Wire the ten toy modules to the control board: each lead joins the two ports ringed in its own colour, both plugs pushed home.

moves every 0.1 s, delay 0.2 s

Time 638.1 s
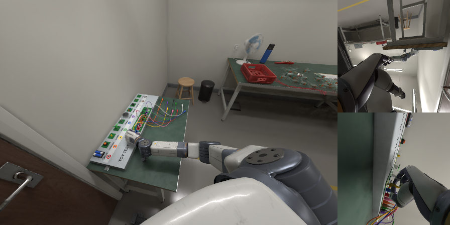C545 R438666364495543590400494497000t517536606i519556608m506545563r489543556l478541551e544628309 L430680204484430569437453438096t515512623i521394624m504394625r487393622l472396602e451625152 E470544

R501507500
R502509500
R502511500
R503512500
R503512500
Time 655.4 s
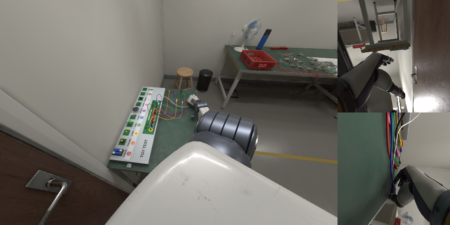C549 R554674430546561564423491564000t518535605i519558608m506543572r490541564l479539558e561629306 L447679178456430556470453417096t515512623i521394624m504394625r487393622l472396602e489623140 E445548

R501496499t501508496m500500497l501500498
R495485497499500500500m500500497r500500497l500500498
R485468493497500502500t500506497i501492496m500500497l500500498
R470456487494501506500t500503499i501495498m500500497r500501497l500500498e488508492
R456452481489501511500m500500497l500501498e482509496
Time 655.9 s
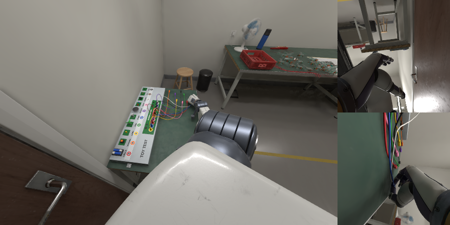C549 R553671429546562564423491564000t518535606i518557608m507544567r490540560l479540555e560630303 L447679178456430556470453417096t515512623i521394624m504394625r487393622l472396602e488623140 E445548

R445459476484501515500t500504498i501494497m500501498r500501498l500501498
R441465473482502517500t500505498i501494496m500501498r500501498
R437473471480502518500t501506497i502493496l500501499
R435478471479502519500t501507496i502492495r499501499l500501499
R433483471479501519500t501508496i502491495e464504515
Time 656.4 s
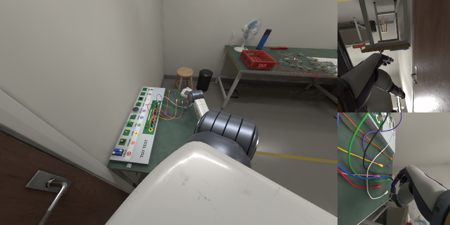C549 R529652418532582547427489567001t518535606i518557608m507545563r490542557l478541552e550634305 L447679178456430556470453417096t515512623i521394624m504394625r487393622l472396602e488623140 E445548

R433487471479502520500t501509496i501490494
R433491470479502520500r500501499
R434494470479502519500
R433497470479501519500t500506497i501493496
R433501470479501520500t500504498i501495497
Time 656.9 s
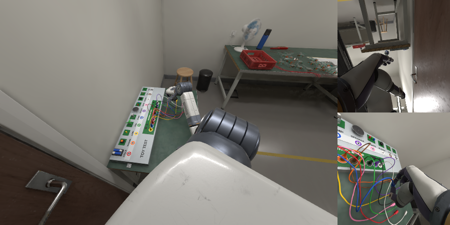C549 R500646405506598519432490573001t518535606i518556608m507545563r490543556l478542551e536635309 L447679178456430556470453417096t515512623i521394624m504394625r487393622l472396602e488623140 E445548

R434505470480502520500
R434510470480502519500e477502493
R438515472481502517500r500500501e492502494
R445522475483501515500e504502496
R457526480488501512500t500506498i501494497e508502496
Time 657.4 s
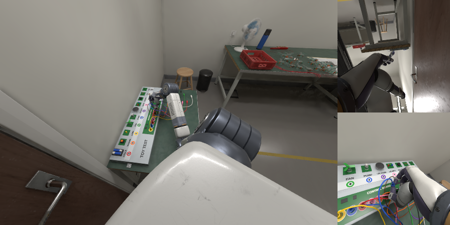C549 R466647389474595486437494577001t518535606i518556609m507545563r490543556l478542551e518637308 L447679178456430556470453417096t515512623i521394624m504394625r487393622l472396602e489623140 E445548

R472528487494501507500t500507497i501493496r500500499e509502495
R486524493498501503500t501508497i502491495
R495516497t501509496
Rt501506497i502493496
R500503500t501504498i501494497
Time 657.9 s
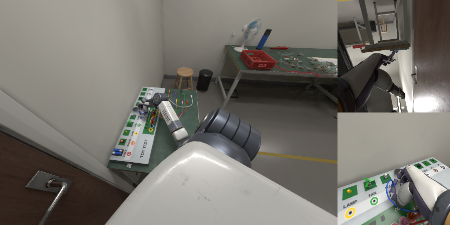C549 R446658380458586470439498579001t518535606i519556609m507545563r490543556l478542551e520637306 L447679178456430556470453417096t515512623i521394624m504394625r487393622l472396602e488623140 E445548

Rt500504498
hold
hold
hold
R501505501t501507497i501492495m500500501r500500501
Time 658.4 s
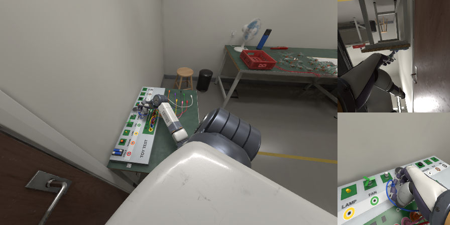C549 R446660380458586470439497579001t518535606i519556609m507545563r490543556l478542551e520638306 L447679178456430556470453417096t515512623i521394624m504394625r487393622l472396602e488623140 E445548

R501510501t501509496i501491494
R501512501m500501500
R500510500r500500499
R501507500m500500499
R501505501
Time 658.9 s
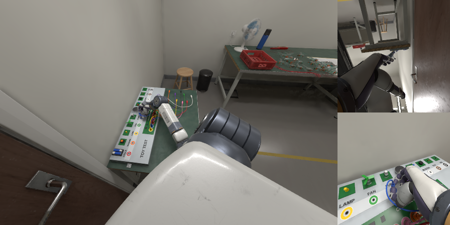C549 R446663380458586470439497579001t518535606i518556609m507545564r490543557l478542551e520638305 L447679178456430556470453417096t515512623i521394624m504394625r487393622l472396602e488623140 E445548

R501505501
R501506501t501510495i502490494
Rt501512494i503488493
Rt501514493i503486492
Rt501516492i503485491
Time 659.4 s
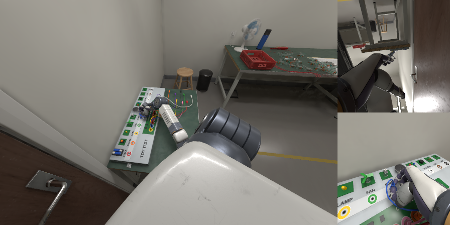C549 R446665381458586471439497579001t518534606i518556608m507545563r490543556l478542551e520638305 L447679178456430556470453417096t515512623i521394624m504394625r487393622l472396602e488623141 E445548

Rt502518491i504483489
Rt502519489i504482487
Rt502521488i504481486
R500505499t502524485i505478483
R500506499t502524484
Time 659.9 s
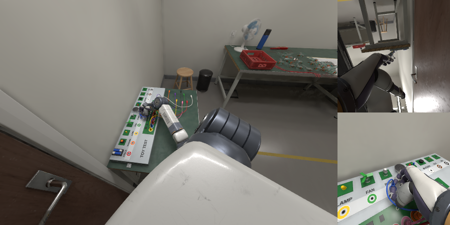C549 R446665381458586471439497579001t518535606i519556608m507545563r490543556l478542551e521638305 L447679178456430556470453417096t515512623i521394624m504394625r487393622l472396602e488623141 E445548

R500508499
R500509499i505477482
R500511498
R500512498
R500514497
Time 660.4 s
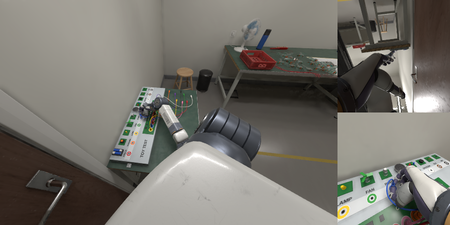C549 R446665381458586471439496579001t518535606i519556608m507545563r490543556l478542551e521638306 L447679179456430556470453417096t515512623i521394624m504394625r487393622l472396602e488623141 E445548

R500515497
R500515497
R500515497e505501499
R500516497e506501500
hold
